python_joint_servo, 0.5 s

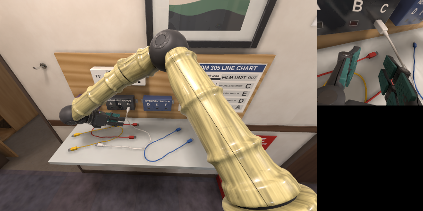R joints 119 -11 57 93 94 101 139, 688 149 88, 42 -69 -59, -78 -60 15, 48. Torso joints 559. Head -7 36. Camera 136 -10 573, 80 -10 -59, -13 -99 0
arm.servo_j([2.078, -0.194, 0.995, 1.620, 1.633, 1.760, 2.430])
arm.gripper.move(0.048)
torso.move(0.559)
head.move(-0.129, 0.631)

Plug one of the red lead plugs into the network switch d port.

arm.servo_j([2.046, -0.241, 0.860, 1.591, 1.628, 1.841, 2.673])
